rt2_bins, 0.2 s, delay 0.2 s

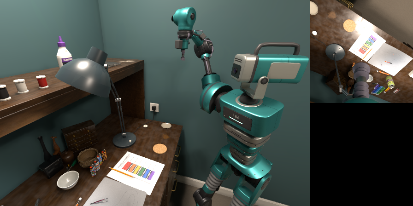R 219 -257 632, 0 0 -100, 0 100 0, 40. Camera 669 345 737, -41 -81 -42, -90 44 1

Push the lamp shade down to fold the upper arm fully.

0 129 125 126 130 115 132 0
